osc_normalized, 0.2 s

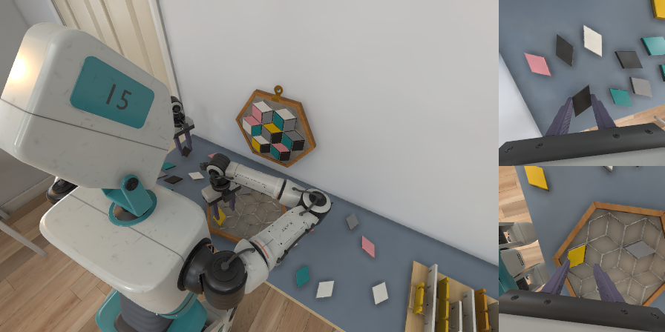R 323 -55 67, 1 1 -100, 89 -45 0, 58. L 552 309 51, 0 0 -100, -96 29 0, 43. Base. Camera -75 -358 834, 62 31 -72, 45 -89 0

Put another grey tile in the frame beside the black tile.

[0.111, -0.222, 0.063, 0.024, -0.014, -0.062, 0.10, -0.063, -0.181, 0.118, -0.002, -0.004, -0.139, 0.48, 0.000, 0.000, 0.000]
